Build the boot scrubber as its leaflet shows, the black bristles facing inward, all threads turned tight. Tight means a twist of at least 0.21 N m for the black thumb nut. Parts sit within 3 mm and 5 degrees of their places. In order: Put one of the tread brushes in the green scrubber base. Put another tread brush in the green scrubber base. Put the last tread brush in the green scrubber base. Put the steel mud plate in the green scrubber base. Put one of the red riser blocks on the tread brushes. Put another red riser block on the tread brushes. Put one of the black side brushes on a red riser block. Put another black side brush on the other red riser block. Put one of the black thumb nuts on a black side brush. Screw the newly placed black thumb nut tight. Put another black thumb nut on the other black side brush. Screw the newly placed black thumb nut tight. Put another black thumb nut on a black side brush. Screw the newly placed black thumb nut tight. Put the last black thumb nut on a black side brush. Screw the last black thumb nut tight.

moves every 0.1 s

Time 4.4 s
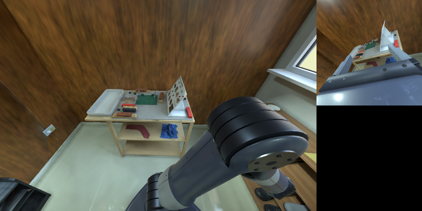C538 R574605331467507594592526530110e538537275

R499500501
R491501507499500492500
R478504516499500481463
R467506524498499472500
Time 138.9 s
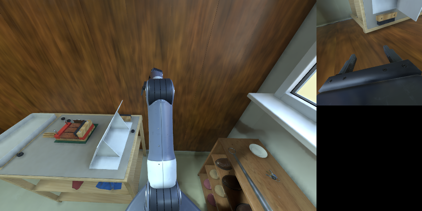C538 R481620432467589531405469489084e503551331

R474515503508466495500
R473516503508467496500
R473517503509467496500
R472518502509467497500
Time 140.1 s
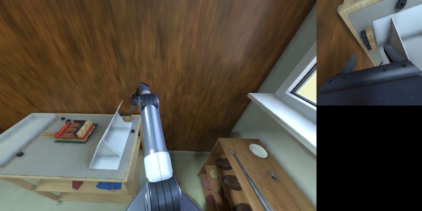C538 R442655436447585502496499400084e489581354

R472543500
R475539500
R481529500
R488520500
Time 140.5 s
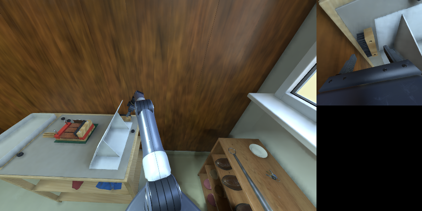C538 R432672436447585502496500400084e483592357

R494509500
hold
hold
R501499499
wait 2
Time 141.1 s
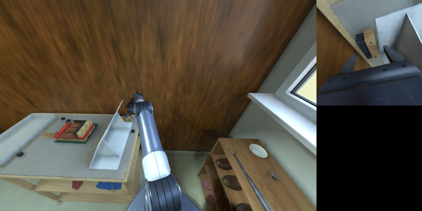C538 R430675436447585502496500400084e482594358

hold
R495508501
R490516502
R489519502499501500500
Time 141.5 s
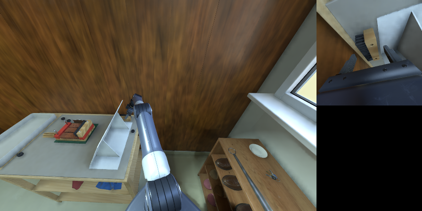C538 R427680437447585502496500400084e481599359

R491515501
R492513500
R493511499
R496506499
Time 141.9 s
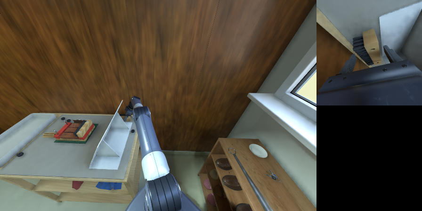C538 R424685437447585502495499400084e479605359

hold
R500499500
R500499500501500500460
R500499499500500500460
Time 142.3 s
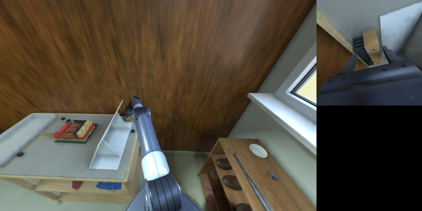C538 R424686437447585502495499400075e478606360

R500498499500500500460
R501499499500500500460
R501499499500500500460
R501499499500500500490
R500499499500500500490
R500499499500500500490
hold
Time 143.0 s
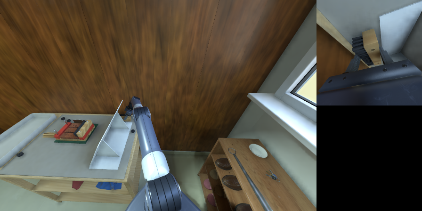C538 R424686437447585502495499400057e478606360

hold
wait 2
R508483498501504500500
R518467497502510499500
R529458495502516499500
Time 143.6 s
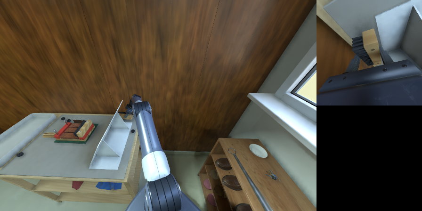C538 R429677437449585509485501401057e480595357

R535462492502520500500
R539460491502523501500
R538459491501523502500
R533458491499522503500
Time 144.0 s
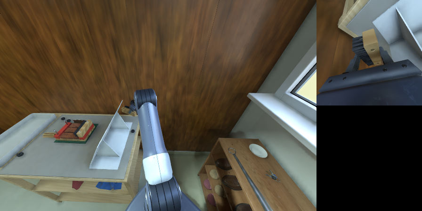C538 R442662434453584526456503410057e488570346

R530455491498521504500
R525452490497520504500
R520449490495519505500
R512447490494519505500
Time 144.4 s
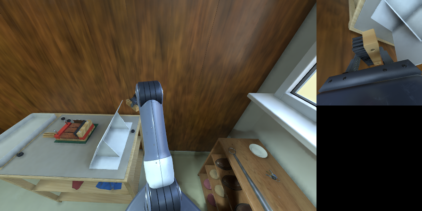C538 R454639430458583536428494431057e494554334

R505447490494519504500
R493449490495518502500
R483452491496519502500
R471459492498520501500
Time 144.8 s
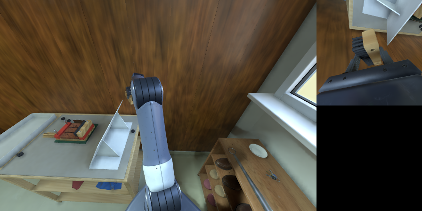C538 R450618426467585542412487455057e493546323

R462468493500520499500
R456478493502519498500
R452486494503519498500
R452496494504517497500
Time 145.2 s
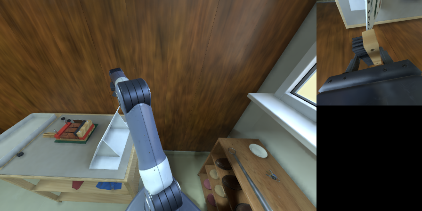C538 R430609424484584552402492482057e482546319

R452506493503516496500
R459518491501515496500
R467526491500513497500
R479524492499508498500
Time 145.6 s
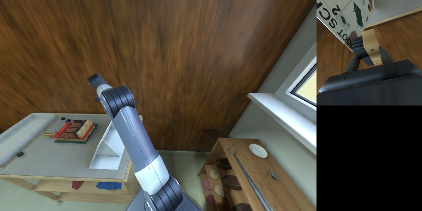C538 R413618420500584554400499502057e468555322

R489518494499504499500
R497508497
hold
R501499499500500500500
hold
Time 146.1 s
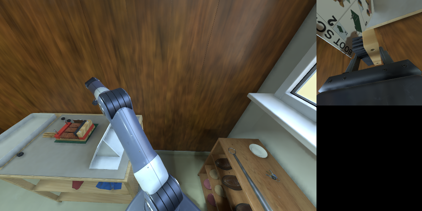C538 R411622419502584554400500504057e464558323

B500501500
B498508500
B495521500
B493536499
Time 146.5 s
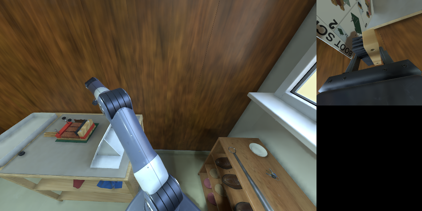C538 R411622419502585553400500504057e464558322

B491547499
B489554499
B488554499
R502499500 B489552499
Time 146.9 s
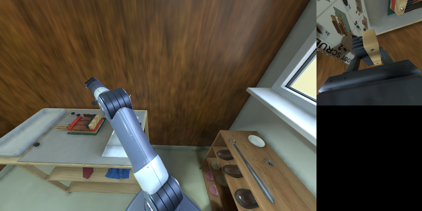C538 R411622419502584554400500504057e465558323

B491544499
B493532500
B496518500
B501507500
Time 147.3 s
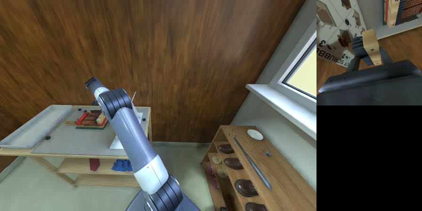C538 R412622420502584554400500504057e465558324

B508507500
B517513500
B525521499
B532528499
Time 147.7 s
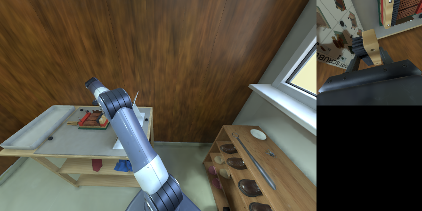C538 R411622419502584553400500504057e464558323

B538533500
B544537500
B547540499
B549542499
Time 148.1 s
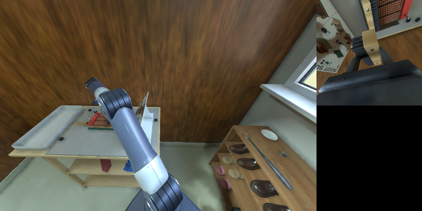C538 R411622419502585553400500504057e464558323

B550542499
B550542499
B546540500
B543537500
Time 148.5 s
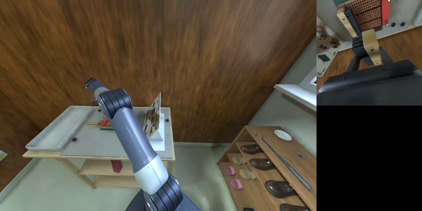C538 R412622419502584553400500504057e465558323

B538532499
B530526499
B524521500
B515513500
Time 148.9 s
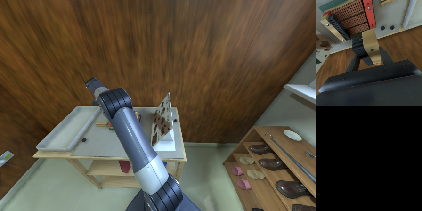C538 R412622419502584554400500504057e465557323

B506505500
hold
hold
hold
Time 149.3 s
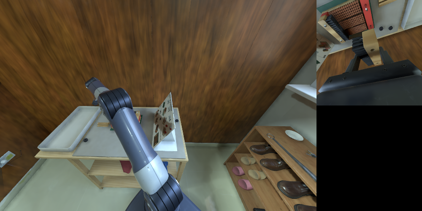C538 R412622419502584554400500504057e465557323

hold
hold
hold
R495515500
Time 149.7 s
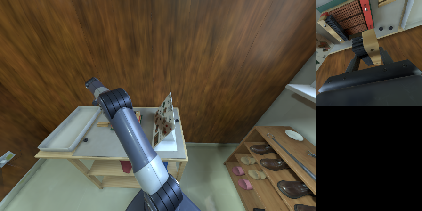C538 R411622419502584553400500504057e464558323

R490533500
R490544500
R494545499
R498545499
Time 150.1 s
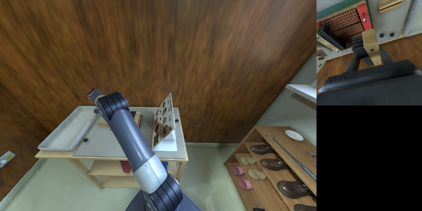C538 R407642420502584554400500504057e460564326

R500542500
R501533500
R502522499
R501509499
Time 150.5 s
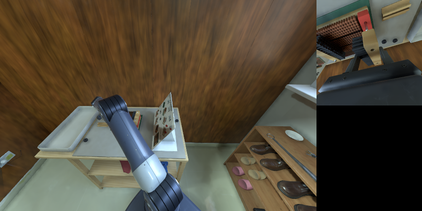C538 R408655419502584554400500504057e457568329

hold
hold
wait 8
R502498500
hold
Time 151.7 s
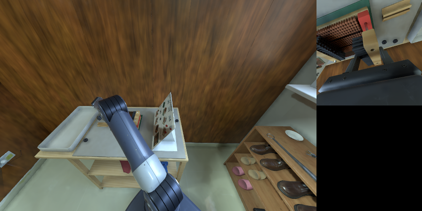C538 R408655419502584553400500504057e457569330

hold
hold
R502503499500500499500
R503507498499499498500
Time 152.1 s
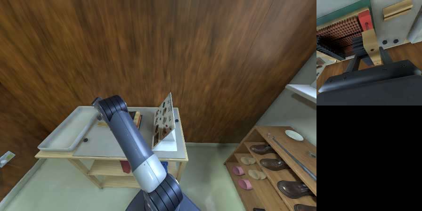C538 R408657419503585553400501504057e457569330

R502507499
R501505499
R501505499
R501505499
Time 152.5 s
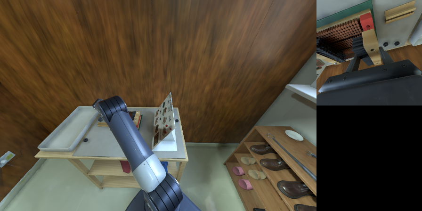C538 R408660419503585553400502503057e457570330

R501503500
hold
hold
hold
R501510499
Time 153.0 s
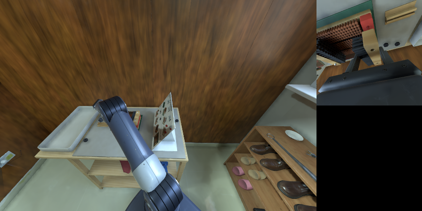C538 R408660419503585553400502503057e456571331

R501520500
R501521500
R501516500
R501512500
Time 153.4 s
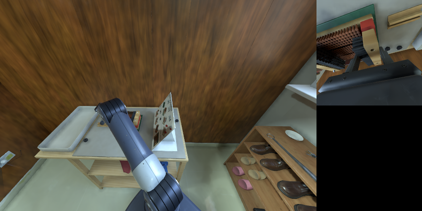C538 R408669419503585552400502503057e455575333

R501508500
hold
hold
hold
R501500500500500500512
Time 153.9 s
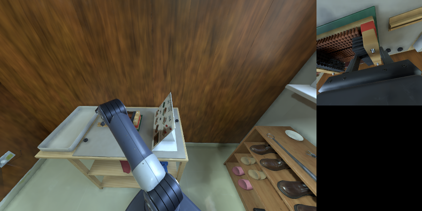C538 R408671419503585552400502503057e454576333

hold
hold
hold
hold
hold
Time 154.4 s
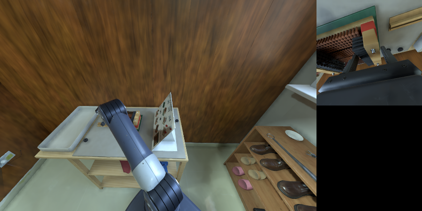C538 R408671419503585552400502503069e454576333

R500482489
R500468479500499499500
R498469478500491495500
R496482484499481490486
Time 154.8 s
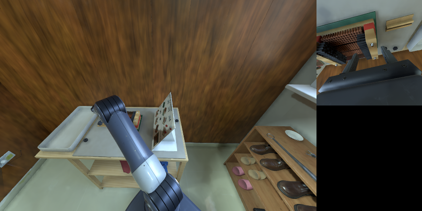C538 R407661412502585553400507494069e456568328

R492492487498474487500
R489497488498470485500
R486500487499468484500
R485500486499468484500
